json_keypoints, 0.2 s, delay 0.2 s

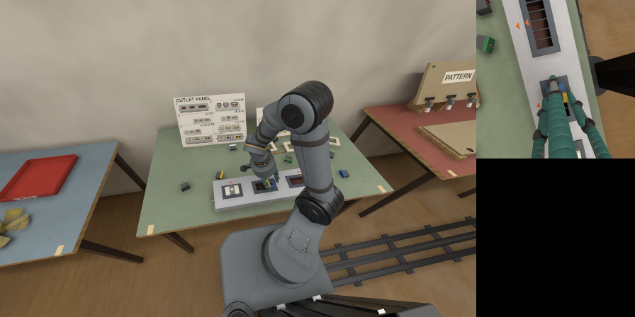R 380 -68 79, -1 -33 -94, -87 -47 17, 52. Base. Camera 15 156 762, 62 -11 -78, -17 -99 0
{"arm": {"points": [380.3, -28.0, 192.5, 410.7, -51.1, 73.2, 348.4, -84.7, 85.5]}, "base": [0.0, 0.0, 0.000]}

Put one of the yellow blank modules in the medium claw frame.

{"arm": {"points": [380.3, -27.6, 189.5, 408.5, -51.9, 70.7, 350.7, -83.1, 82.1]}}
